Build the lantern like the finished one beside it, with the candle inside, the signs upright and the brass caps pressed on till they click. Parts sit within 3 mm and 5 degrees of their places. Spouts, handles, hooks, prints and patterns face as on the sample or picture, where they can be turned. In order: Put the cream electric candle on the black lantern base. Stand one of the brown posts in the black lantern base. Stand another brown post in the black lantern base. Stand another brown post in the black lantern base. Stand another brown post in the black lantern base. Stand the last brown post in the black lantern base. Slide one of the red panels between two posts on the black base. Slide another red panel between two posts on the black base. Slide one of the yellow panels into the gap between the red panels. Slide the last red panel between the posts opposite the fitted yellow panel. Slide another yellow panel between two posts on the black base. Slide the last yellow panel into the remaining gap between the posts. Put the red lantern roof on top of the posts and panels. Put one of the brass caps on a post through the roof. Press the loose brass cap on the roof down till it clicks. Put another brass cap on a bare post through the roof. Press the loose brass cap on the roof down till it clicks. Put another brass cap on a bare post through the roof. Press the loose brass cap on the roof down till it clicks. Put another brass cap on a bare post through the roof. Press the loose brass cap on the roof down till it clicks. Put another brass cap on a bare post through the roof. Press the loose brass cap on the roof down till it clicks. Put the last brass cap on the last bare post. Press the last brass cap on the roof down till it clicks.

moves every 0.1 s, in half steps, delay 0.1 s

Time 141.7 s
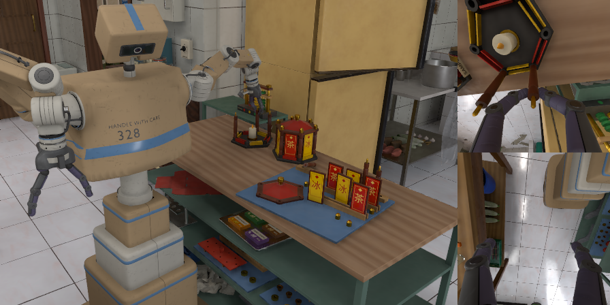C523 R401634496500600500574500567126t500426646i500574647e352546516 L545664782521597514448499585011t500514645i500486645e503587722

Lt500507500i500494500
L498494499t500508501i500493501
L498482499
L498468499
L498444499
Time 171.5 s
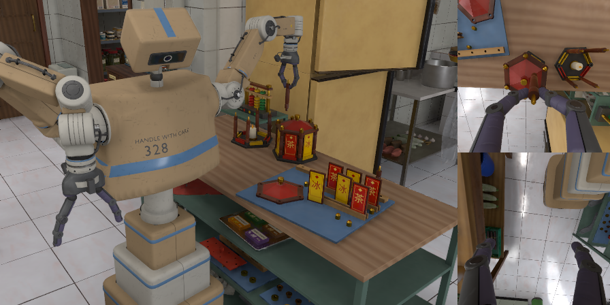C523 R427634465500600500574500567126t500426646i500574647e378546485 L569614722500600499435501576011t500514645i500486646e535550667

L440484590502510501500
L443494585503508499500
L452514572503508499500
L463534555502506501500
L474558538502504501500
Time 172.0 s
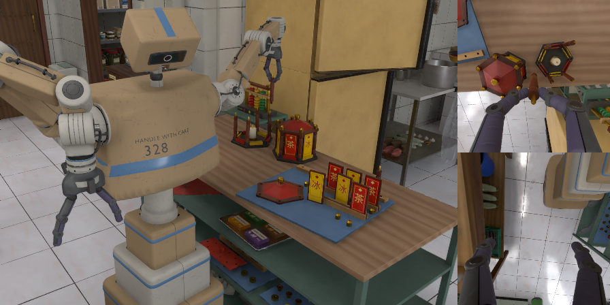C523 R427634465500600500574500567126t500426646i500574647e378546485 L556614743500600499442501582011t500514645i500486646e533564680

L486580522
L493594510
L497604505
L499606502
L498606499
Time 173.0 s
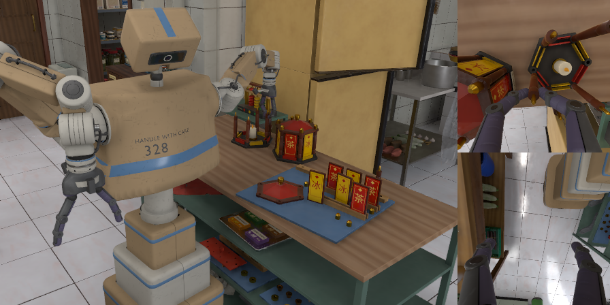C523 R427634465500600500574500567126t500426646i500574647e378546485 L553657748500600500443500582011t500514645i500486646e530579688

hold
L497496501
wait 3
L493498496
L490500493
L489500491498500499500
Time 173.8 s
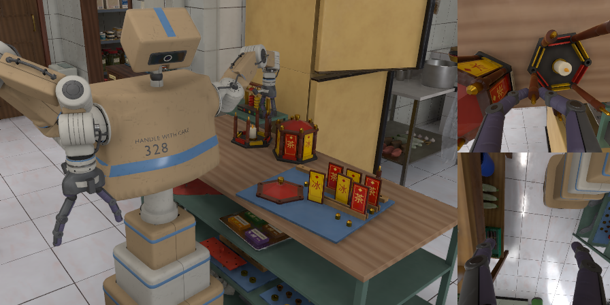C523 R427634465500600500574500567126t500426646i500574647e378546485 L553658747500600500443500582011t500514645i500486646e530579688

L490502493
L493502496
L497502498
L498502499
L498504499
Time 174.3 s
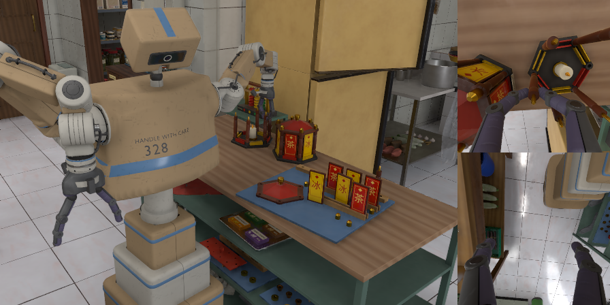C523 R427634465500600500574500567126t500426646i500574647e378546485 L551659746500600499443501582011t500514645i500486646e528577688

L498506499
L498508499
L497508501
L497506501
L498502499
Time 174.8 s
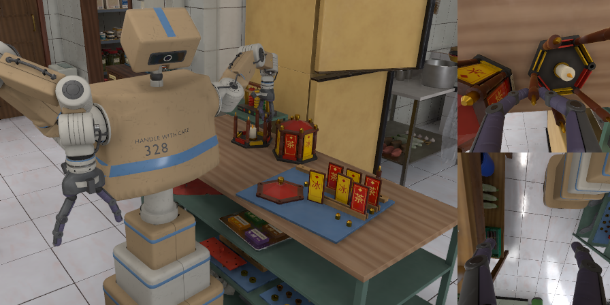C523 R427634465500600500574500567126t500426646i500574647e378546485 L551661746500600499443501582011t500514645i500486646e528579689

hold
L498500499
hold
hold
L498504499t500480490i500530484
L498510499t500477488i500534480
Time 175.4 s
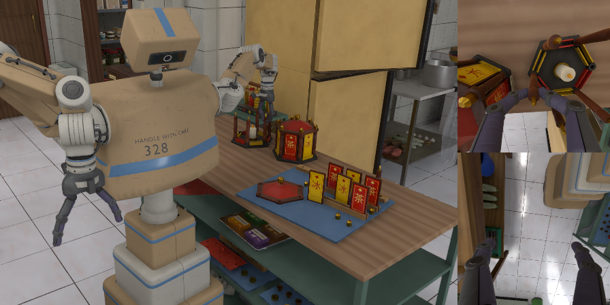C523 R427634465500600500574500567126t500426646i500574647e378546485 L551662746500600499443501582011t500514645i500486646e528579689

L498514499t500476488i500535480
L498514499
L500510500
hold
hold
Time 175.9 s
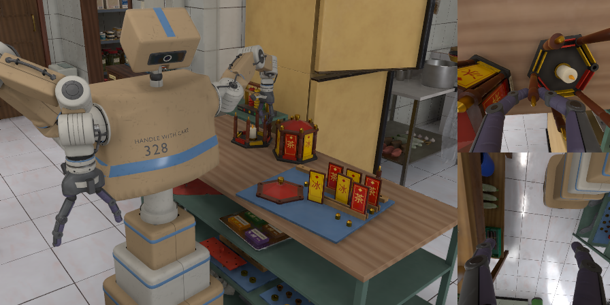C523 R427634465500600500574500567126t500426646i500574647e378546485 L551664746500600499443501582010t500514645i500486645e528580689

L498504499
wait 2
L498500499t500482492i500528486
L498496499t500494498i500510497
Lt500501500i500499500
Lt500503500i500497500
Lt500505500i500495500
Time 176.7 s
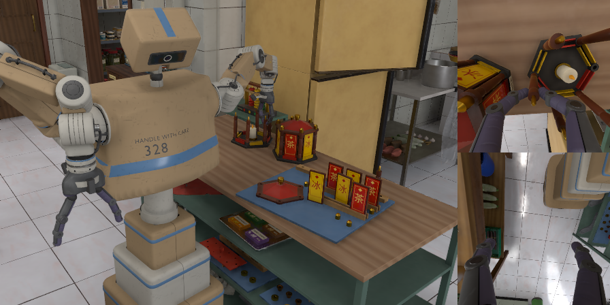C523 R427634465500600500574500567126t500426646i500574647e378546485 L551664746500600499443501582013t500515645i500485646e528580689

Lt500507500i500493500
L497486501
L498472499t500504501
L498448499
L498430499
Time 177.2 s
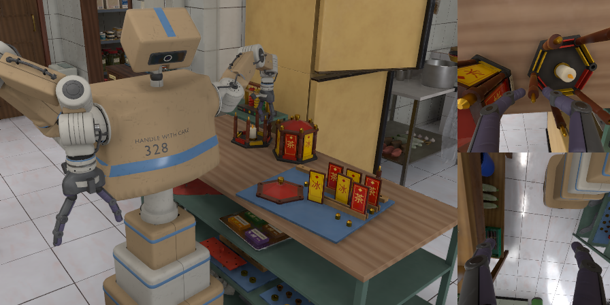C523 R427634465500600500574500567126t500426646i500574647e378546485 L551662746500600499443501582028t500523645i500478646e528578689

L497422501
L498426499
L498442499
L498460499
L496480499
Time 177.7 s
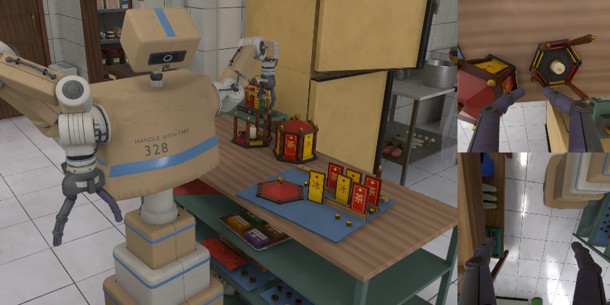C523 R427634465500600500574500567126t500426646i500574647e378546485 L551644746500600500443500582029t500524646i500477646e529570686

hold
L497498501
hold
B501500500
B507496500
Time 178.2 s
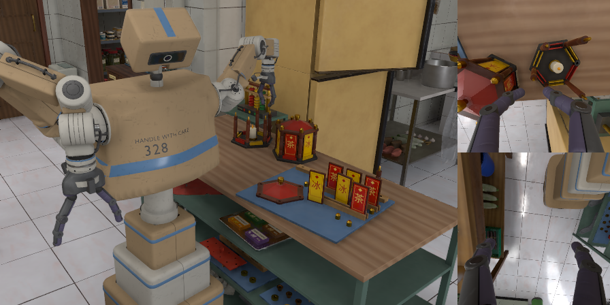C523 R427634465500600500574500567126t500426646i500574647e378546485 L551642746500600499443501582029t500524646i500477646e529570685

B519490500
B530484500
B538480500
B540480501
B537481501
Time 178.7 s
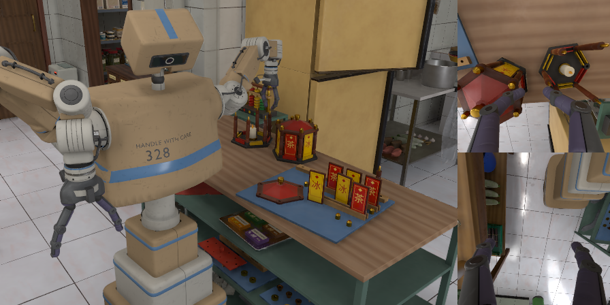C523 R430635453500600500574500567126t500426646i500574647e381546472 L554642733500600499443501582029t500524646i500477646e532569672

B528485500
B515493500
hold
hold
hold
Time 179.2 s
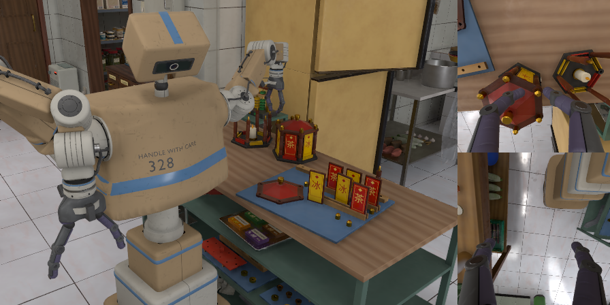C523 R434635439500600500574500567126t500426646i500574647e384546459 L557642720500600500443500582029t500524646i500477646e536570660

hold
hold
hold
hold
hold
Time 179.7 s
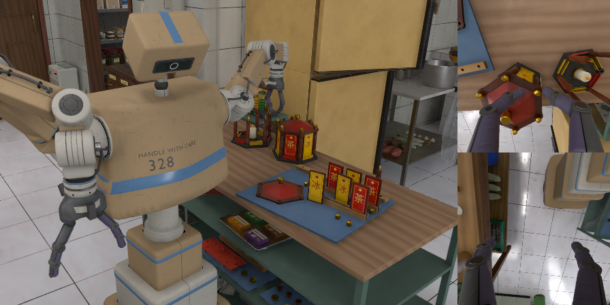C523 R435634439500600500574500567126t500426646i500574647e385546459 L558642720500600499443501582029t500524646i500477646e536570660

hold
L499496497
L507496486
L517498471
L534500448500502500500
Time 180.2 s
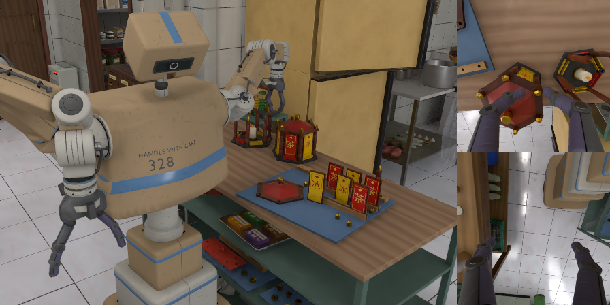C523 R435634440500600500574500567126t500426646i500574647e385546459 L559642719500600499443501582029t500524646i500477646e536569659

L548500428
L555500417500502500500
L559500412
L560500410498504499500
L558500413
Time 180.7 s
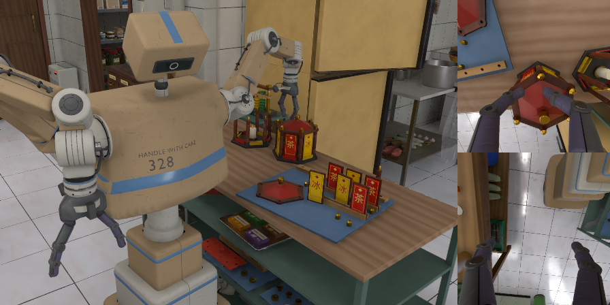C523 R435634440500600500574500567126t500426646i500574647e385546459 L572643701500600500444500583029t500524646i500477646e537558652

L559500412498502499500
L559500415498502499500
L560502413498502499500
L559502412498502499500
L559500412498502499500
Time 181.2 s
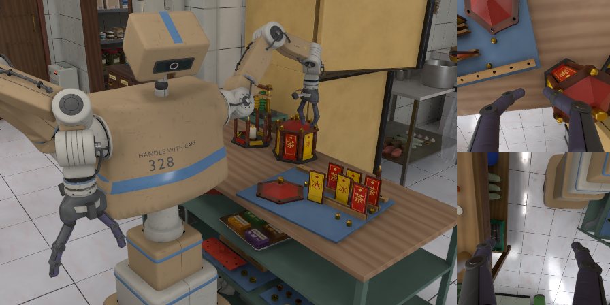C523 R435634439500600500574500567126t500426646i500574647e385546459 L589644677500600500446500584029t500524646i500477646e541554647

L558500416498504499500
L558500413
L559500412e544502462
L560502413500502500500
L560500413
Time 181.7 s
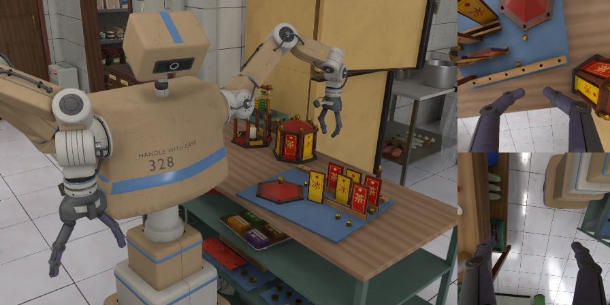C523 R435634440500600500574500567126t500426646i500574647e385546459 L606645653500600500448500585029t500524646i500477646e552555639

L557500415498502499500
L558500413499504497500
L558500416
L559500415498502499500
L560500413498502499500
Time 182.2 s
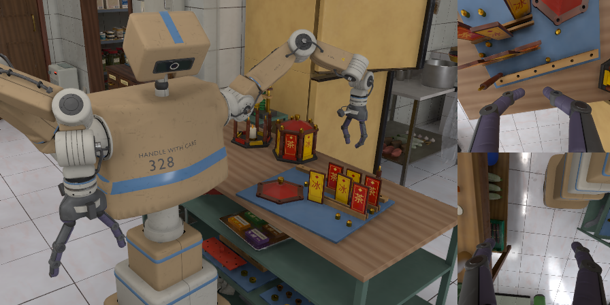C523 R435634440500600500574500567126t500426646i500574647e385546459 L623646630500600501450499587029t500524646i500477646e566559624

L559500415
L552506422499502497500
L544514433497504498500
L527518460
L511522483
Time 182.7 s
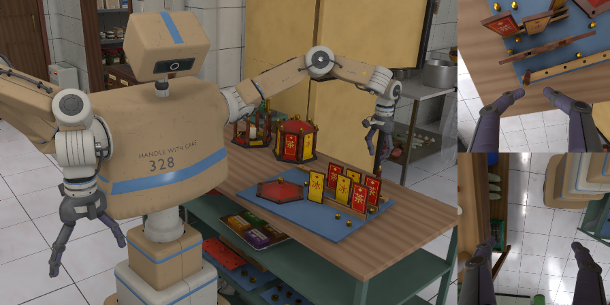C523 R435634439500600500574500567126t500426646i500574647e384546459 L638649608499600500452499588029t500524646i500477646e577568606

L499512497
L497502501
L497496501501500498500
hold
hold
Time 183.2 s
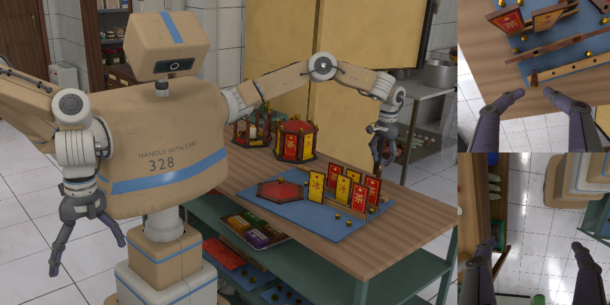C523 R435634440500600500574500567126t500426646i500574647e384546459 L640652606500600500452500588029t500524646i500477646e579571605

hold
hold
L496508502
L496522502
L496536502
L497542501
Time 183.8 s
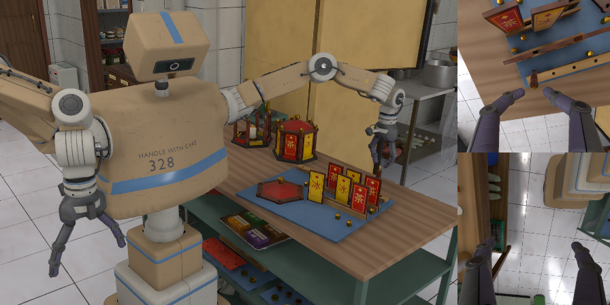C523 R435634439500600500574500567126t500426646i500574647e384546459 L640655606500600500452500588029t500524646i500477646e579572605

L497538501
L497528501
L497512501
hold
hold
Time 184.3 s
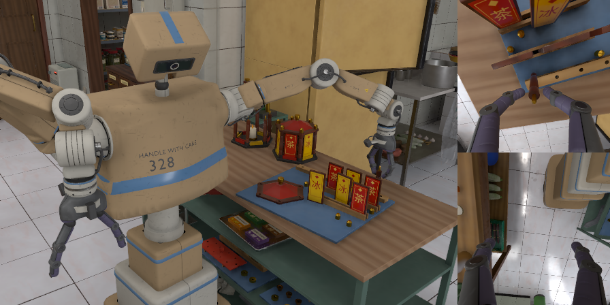C523 R435634439500600500574500567126t500426646i500574647e384546459 L640664606500600500452500588029t500524646i500477646e581577606

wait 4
Lt500489500i500510501
Lt500495499i500506499
Lt500496500i500503500
Lt500498500i500503500
Lt500491497i500511496
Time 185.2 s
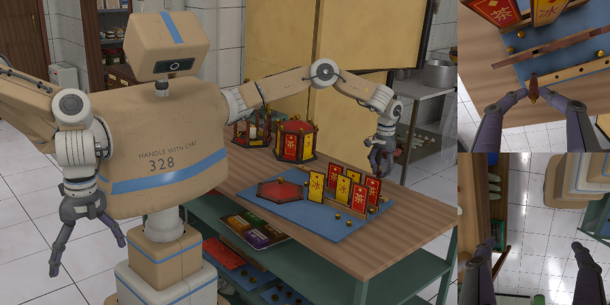C523 R435634439500600500574500567126t500426646i500574647e384546459 L640664606500600500452500588017t500518646i500483646e581576606

Lt500496500i500503500
Lt500496498i500505498
Lt500490496i500515494
Lt500483492i500525488
Lt500482492i500527487
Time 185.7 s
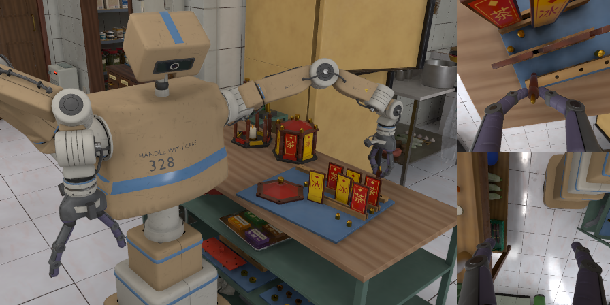C523 R435634439500600500574500567126t500426646i500574647e384546459 L640664606500600500452500588013t500515645i500485646e581576606

L496490499
L496478499t500482492
L497456501
L497430501
L497410501
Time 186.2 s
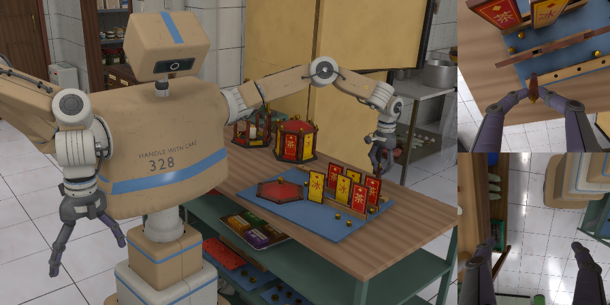C523 R435634440500600500574500567126t500426646i500574647e384546459 L640660606500600500452500588011t500514645i500486646e580574606

L496402499
L496402499
L497400501
L497404501
L496406499
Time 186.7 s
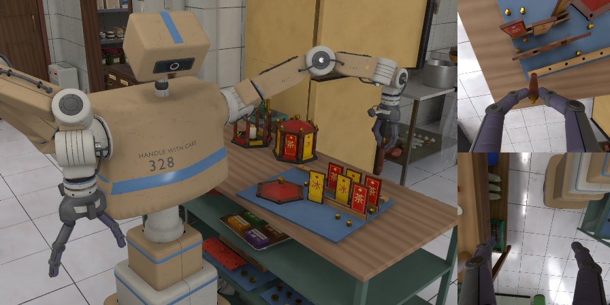C523 R435634439500600500574500567126t500426646i500574647e384546459 L640635606501600500452500588011t500514645i500486646e576565601

L496424499
L496446499
L496472502
L496486502
hold
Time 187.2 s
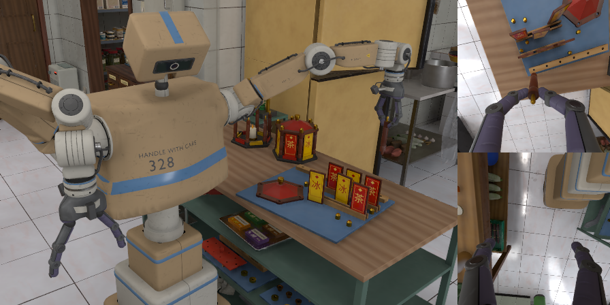C523 R435634439500600500574500567126t500426646i500574647e384546459 L640618606500600500452500588011t500514645i500486646e575563597

hold
L497498501
hold
hold
hold
B497501500
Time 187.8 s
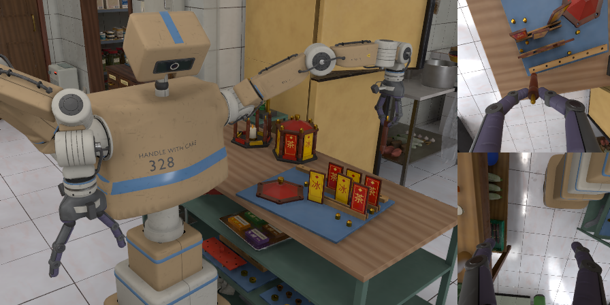C523 R435634439500600500574500567126t500426646i500574647e384546459 L640618606500600500452500588011t500514645i500486646e575563597

B489502500
B477505500
B466507500
B455509500
B447511500
